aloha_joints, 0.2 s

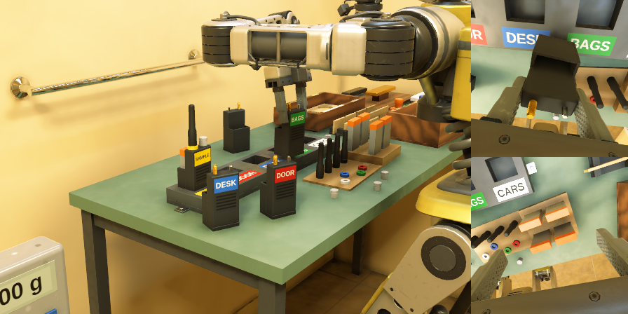R joints 109 61 -90 126 -73 98 -114, 337 -222 1038, 0 0 -100, 0 -100 0, 110. L joints 89 19 -88 97 -79 95 -106, 373 28 944, -21 2 -98, -9 -100 -1, 57. Torso joints 393. Base. Camera -425 1123 1276, 63 -71 -31, -75 -67 0
[1.554, 0.331, -1.544, 1.693, -1.381, 1.661, -1.855, 0.52, 1.902, 1.067, -1.567, 2.191, -1.268, 1.715, -1.995, 1.00, 0.393, 0.000, 0.000, 0.000]

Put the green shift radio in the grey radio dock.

[1.553, 0.190, -1.545, 1.437, -1.400, 1.655, -1.877, 0.43, 1.903, 1.068, -1.567, 2.192, -1.267, 1.715, -1.994, 1.00, 0.393, 0.000, 0.000, 0.000]
